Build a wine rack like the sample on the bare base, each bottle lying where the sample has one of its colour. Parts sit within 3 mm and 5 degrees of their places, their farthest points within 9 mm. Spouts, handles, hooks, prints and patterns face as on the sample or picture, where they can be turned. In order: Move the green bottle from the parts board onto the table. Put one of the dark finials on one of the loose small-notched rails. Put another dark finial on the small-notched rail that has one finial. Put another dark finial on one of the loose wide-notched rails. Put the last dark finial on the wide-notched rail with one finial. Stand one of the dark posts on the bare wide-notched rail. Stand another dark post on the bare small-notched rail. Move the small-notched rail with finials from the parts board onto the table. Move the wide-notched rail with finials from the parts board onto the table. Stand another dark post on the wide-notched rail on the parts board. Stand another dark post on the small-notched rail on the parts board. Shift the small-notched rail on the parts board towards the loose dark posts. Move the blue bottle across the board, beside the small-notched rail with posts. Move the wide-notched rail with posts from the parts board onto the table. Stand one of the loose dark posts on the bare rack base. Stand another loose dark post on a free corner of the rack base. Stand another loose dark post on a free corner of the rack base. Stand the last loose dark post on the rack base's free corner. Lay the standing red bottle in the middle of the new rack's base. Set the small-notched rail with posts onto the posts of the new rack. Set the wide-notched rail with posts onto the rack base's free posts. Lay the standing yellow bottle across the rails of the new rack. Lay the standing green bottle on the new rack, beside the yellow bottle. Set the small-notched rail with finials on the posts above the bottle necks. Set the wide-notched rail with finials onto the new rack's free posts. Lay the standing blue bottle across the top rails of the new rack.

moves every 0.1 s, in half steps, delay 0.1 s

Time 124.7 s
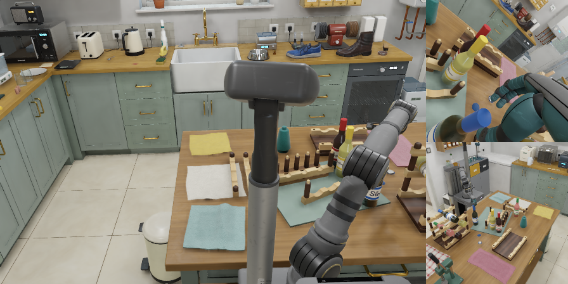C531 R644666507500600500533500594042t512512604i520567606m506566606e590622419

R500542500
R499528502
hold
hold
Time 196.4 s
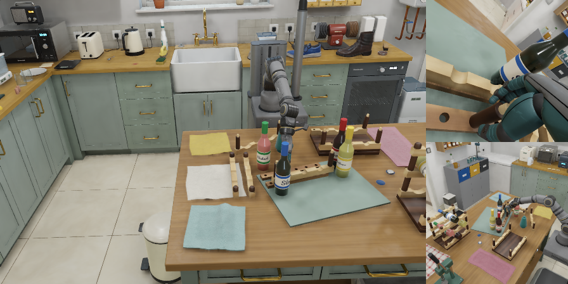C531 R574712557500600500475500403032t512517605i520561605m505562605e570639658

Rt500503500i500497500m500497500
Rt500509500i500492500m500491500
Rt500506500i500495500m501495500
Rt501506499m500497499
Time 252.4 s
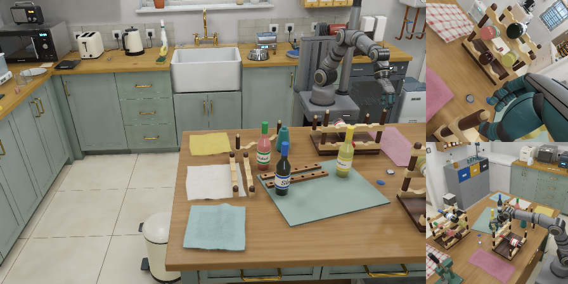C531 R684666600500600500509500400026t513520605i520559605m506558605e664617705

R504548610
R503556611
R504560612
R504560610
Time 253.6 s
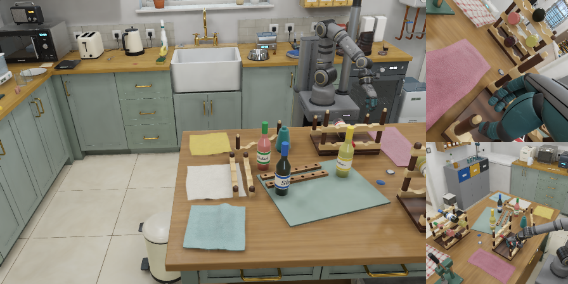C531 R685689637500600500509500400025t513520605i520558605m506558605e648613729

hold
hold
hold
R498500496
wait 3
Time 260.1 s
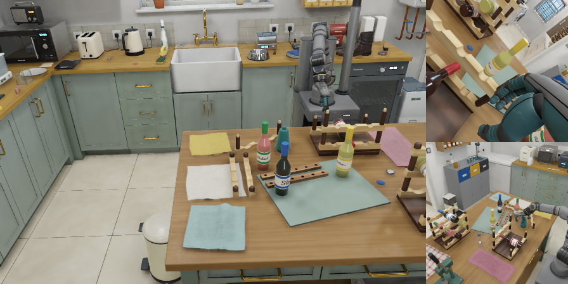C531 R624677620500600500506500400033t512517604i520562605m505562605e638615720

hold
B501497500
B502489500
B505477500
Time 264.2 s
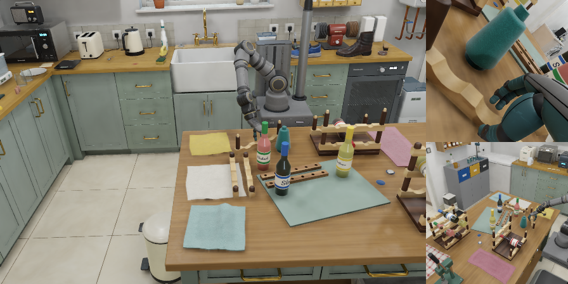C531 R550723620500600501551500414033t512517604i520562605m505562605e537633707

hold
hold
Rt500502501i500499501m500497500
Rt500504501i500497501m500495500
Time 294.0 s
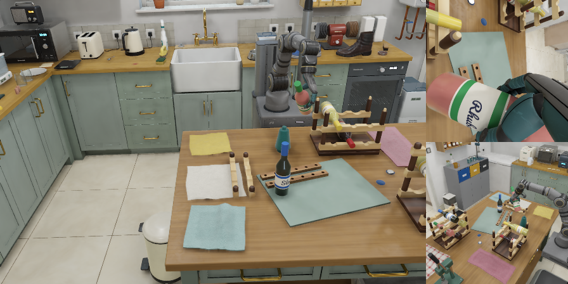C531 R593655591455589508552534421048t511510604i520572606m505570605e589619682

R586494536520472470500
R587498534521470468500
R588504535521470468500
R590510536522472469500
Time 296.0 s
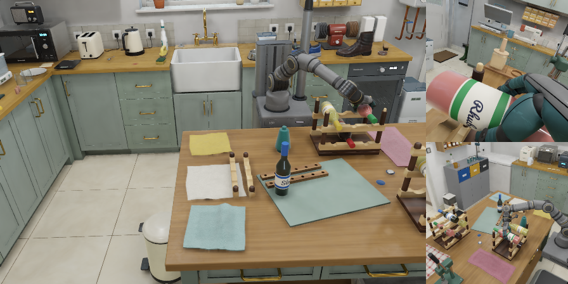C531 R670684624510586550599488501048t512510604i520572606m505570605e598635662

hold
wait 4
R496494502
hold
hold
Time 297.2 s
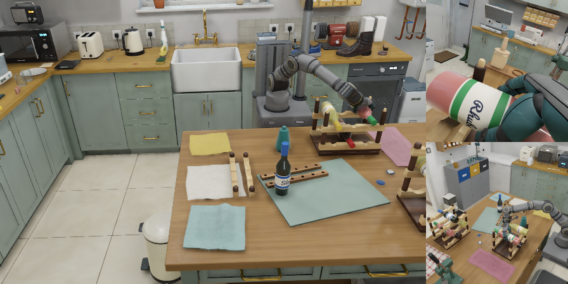C531 R670686624510586551599488501048t512510604i520572606m505570605e598635662

R497518500502502497500
R497514500
R497508500
R497504500
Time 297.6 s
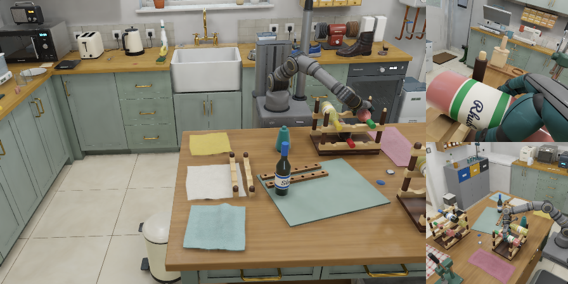C531 R670689624512585551599487500048t512510604i520572606m505570605e598636662

R497502500
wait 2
R497500500t504527494i499484498m500487497
Rt501509499i500494500m500495499
Rt500499500i500501500m500501500
Rt500499500i500501500m500501500
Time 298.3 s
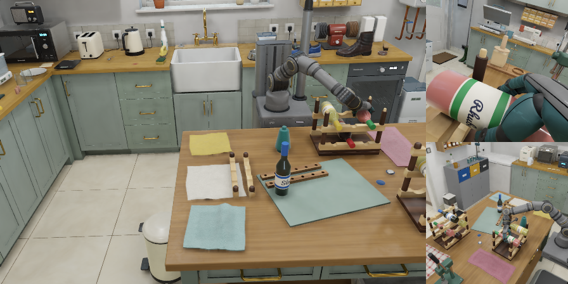C531 R670690624512585551599486500049t513510604i520572605m506570605e598636661

Rt500499500i500502500m500502500
Rt500498500i500502500m500502500
Rt500494500i500505500m500505500
Rt500490500i500509500m500509500
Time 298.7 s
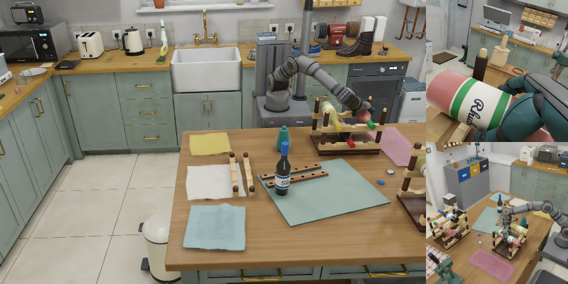C531 R670690624512585551599487500057t512506604i520576606m506574605e598636661

Rt500492500i500507500m500507500
Rt500496500i500502500m500502500
Ri500498500
Ri500496500
Rt501501500
hold
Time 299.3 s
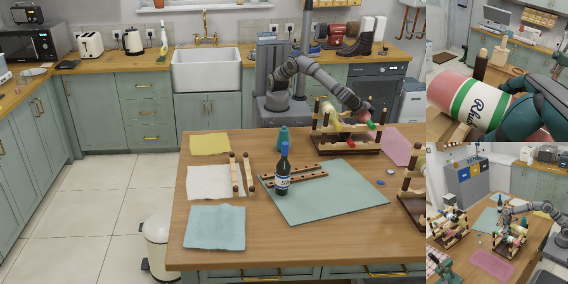C531 R670690624512585551599487500068t513499604i520579606m506580605e598636661

R497496498
R493476485
R490452470
R488428456
R485414449501504498500t500503500i500498500m500497500
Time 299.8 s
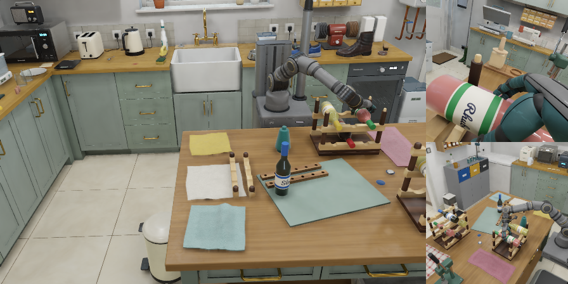C531 R669683620512585551599486500067t513499604i520579606m506580605e599638660

R484408458503514500500t500509500i500493500m500492500
R478412469503524500500t500512500i500489500m500488500
R458434476503536500500t500512500i500489500m500488500
R436462475503542500500t500505500m500496500
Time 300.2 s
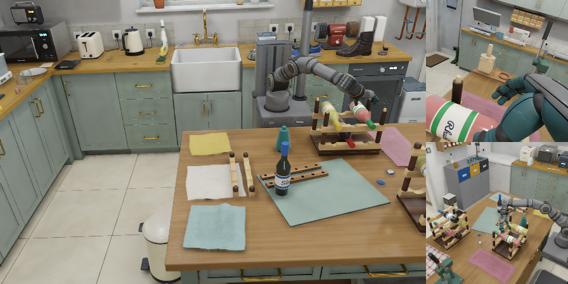C531 R666668613518584551598487487046t513510605i520569606m506568605e597637661

R419486475503546500500t500509499m500496499
R410496474504546501500t499500500i500498500m500497500
R407500474503546502500t499500500m500498500
R407500474503546502500t501512498i499491499m500493499
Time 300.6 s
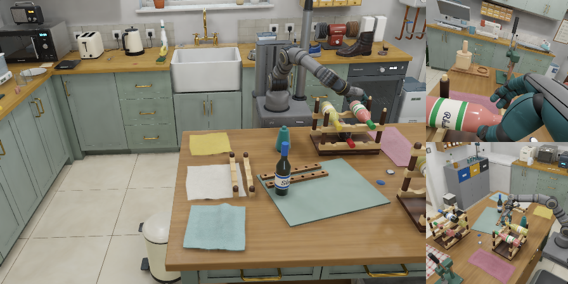C531 R652667608531583545591487460038t512514604i520565606m506564605e588627669

R407500474503546500500t500501500i500498500m500498500
R407500474503546500500t501509499i500495499m500495499
R407500474503546500500t500496501i500502500m500502501
R409498473503546502500i500502500
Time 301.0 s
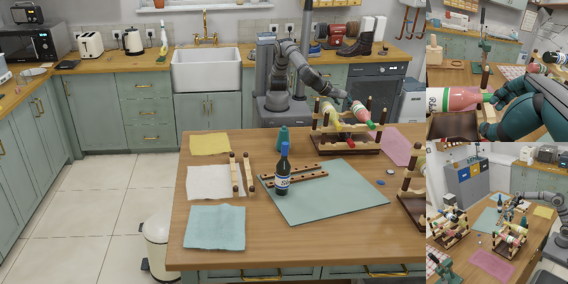C531 R636667603543583536576488436026t513521604i520560605m506560605e583621677

R409498473503546502500
R410500474503546502500m500501500
R409500475503546500500
R409500475503546500500
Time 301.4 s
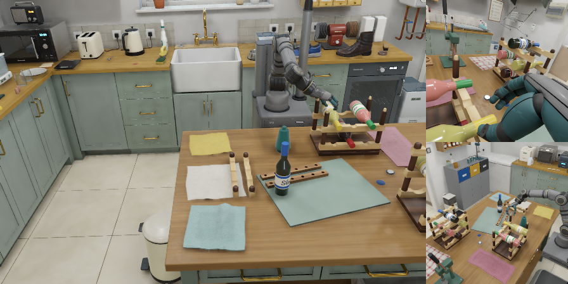C531 R623667599550582526558490419033t513517605i520562605m506563605e581619682

R411502476504546501500
R412504475503546502500
R413508476503546502500
R412512475502546501500
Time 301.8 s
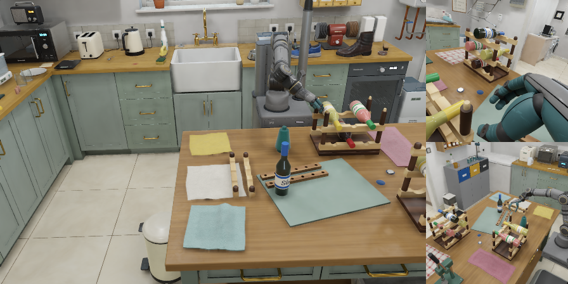C531 R607667594556582513533492406033t513517605i520562605m506563605e580617687

R415516474503546500500
R416518476503546500500
R418522477504546501500
R418524477503546502500
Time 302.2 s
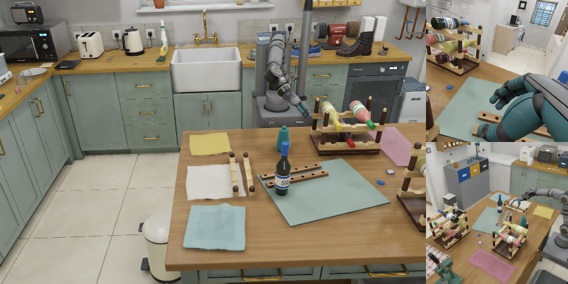C531 R593670589557582498506494400033t513517605i520562605m506563605e579616689

R421528476503546502500
R421532476503546502500
R421534476502546501500
R422538478503546500500
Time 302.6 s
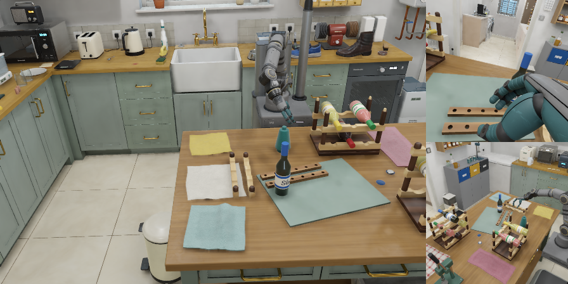C531 R579675584554583484478496402033t513517605i520562605m506563605e578616689

R422542478503546500500
R425544477503546502500
R425544477503546502500
R427544478503546502500
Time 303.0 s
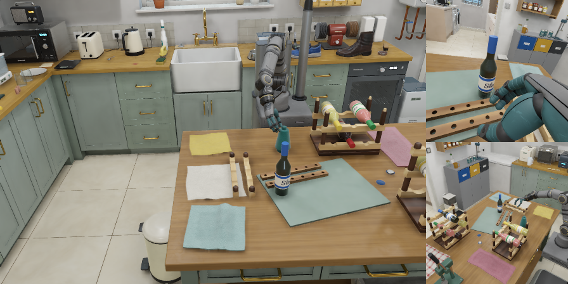C531 R563683579547583470449498414033t513517605i520562605m506563605e577618685

R425544477503548500500
R425544477502548501500
R425544477502548501500
R425546477503546502500
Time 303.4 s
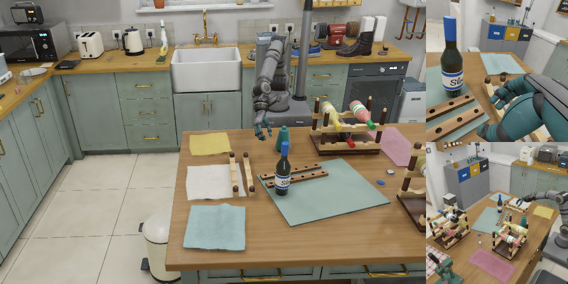C531 R550691574536584460427499432033t513517605i520562605m506563605e578621679

R426546476504546501500
R426546476504546501500
R426544476503546502500
R426544476503548502500
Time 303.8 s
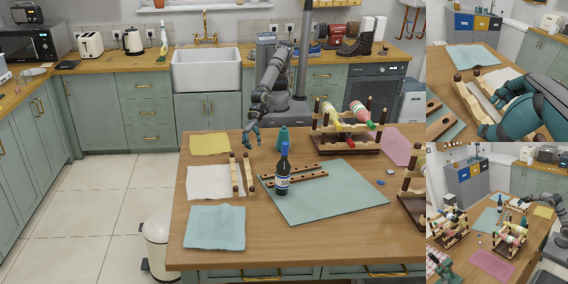C531 R538699570526585454413500451033t513517605i520562605m506563605e582626670

R426544476502548501500
R428544477502546501500
R426544476502546501500
R432546475503544502500
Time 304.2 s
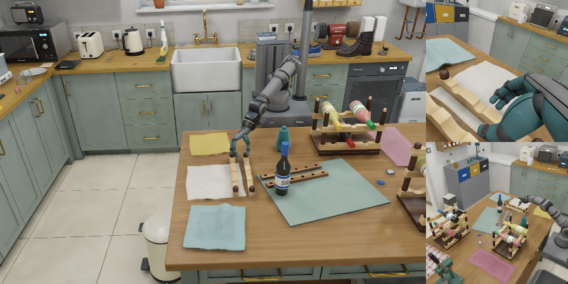C531 R525706566512586450403500478033t513517605i520562605m506563605e589639657

R450550471502534501500
R470552470502520501500
R485538479500510500500
R494520491
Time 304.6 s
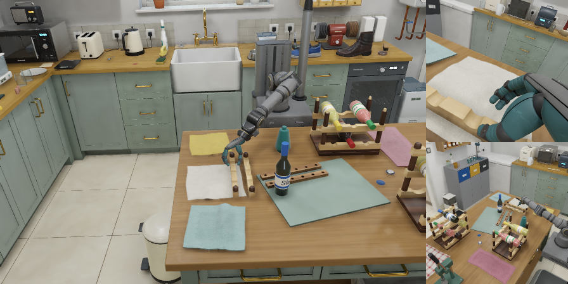C531 R516716560502587450400500497033t513517605i520562605m506563605e588659647

hold
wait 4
R502500501
hold
hold
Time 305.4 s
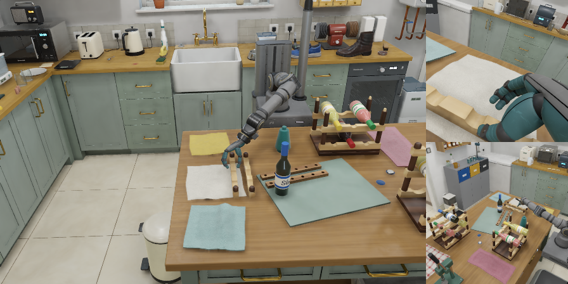C531 R516716560501587450400500497033t513517605i520562605m506563605e588659647

R500500500
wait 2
R500514490
R500530480
R500542473
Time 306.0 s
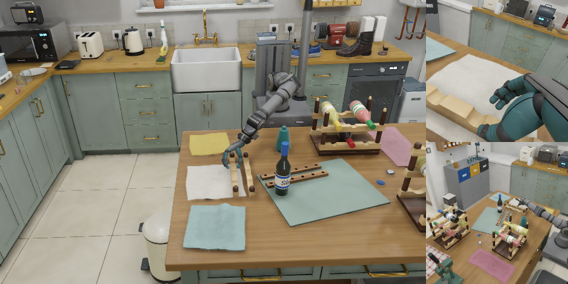C531 R516717560501587450400500497033t513517605i520562605m506563605e588660647

R501542476
R500528483
R500514493
hold
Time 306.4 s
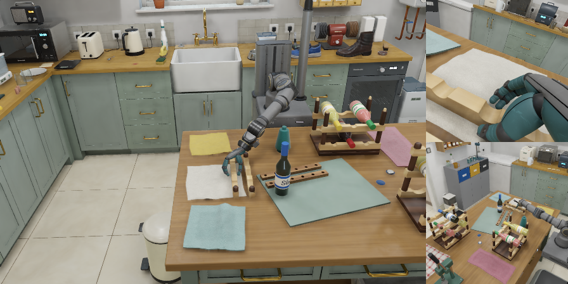C531 R516724555501587450400500497033t513517605i520562605m506563605e585668645

Rt500504500i500498500m500497500
Rt500506500i500495500m500495500
Rm500495500
Rt500505500i500495500m500495500
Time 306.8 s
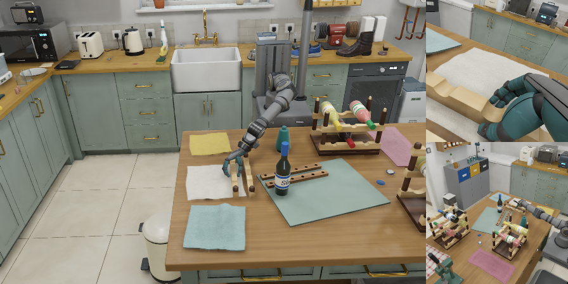C531 R516724555501587450400500497026t513520605i520559605m506559605e585668645

Rt500505500i500495500m500495500
Ri500495500m500495500
Rt500502499i500499500m500498499
Rt500508498i499498499m500497498
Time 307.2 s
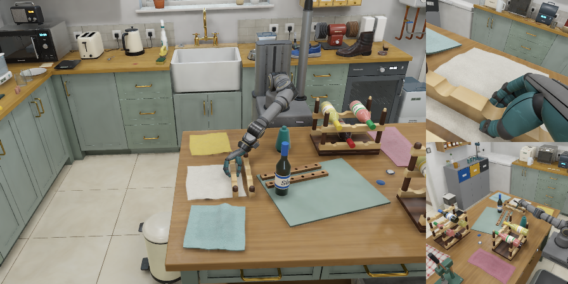C531 R516724555501587450400500497020t513523605i520555606m506555606e585668645

Rt501514496i499495498m499495497
Rt501515495i499494498m499493497
R500494500i499493498
R502470504500498500500
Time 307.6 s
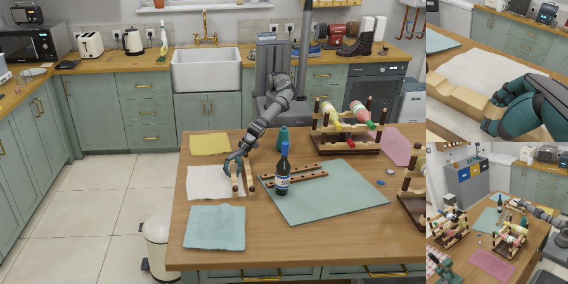C531 R516724555501587450400500497018t513525604i520555605m505555605e585668645

R510442510500494500500e523462509
R528418530500486500500e539418524
R549408551500476500500
R566406566500468500500
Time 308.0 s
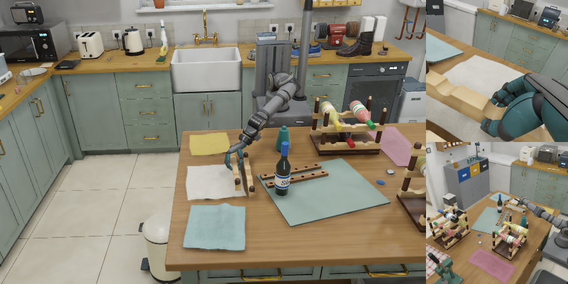C531 R519714558504587450400500492018t513525604i519555605m505555605e588661646

R575408570500464500500
R583414566501462498500
R591418559501462498500
R601424552503460500500
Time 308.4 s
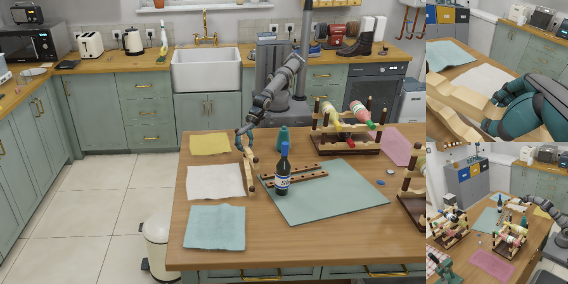C531 R535697571516586452405500469018t513525604i519555605m505555605e595632664

R610430543502460501500
R617438534500462500500
R621444524501462498500
R623448521501462498500
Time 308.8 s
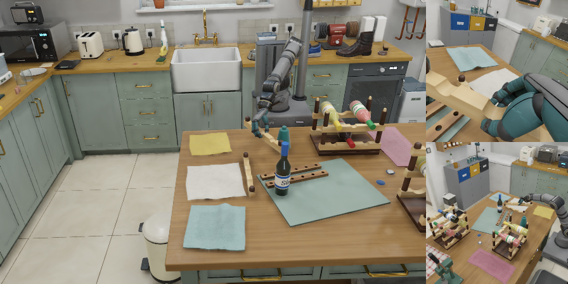C531 R552687578525587456413499450018t513525604i519555605m505555605e596623677

R625450520501462498500
R626450521501462498500
R625450520501462498500
R625450520501464498500
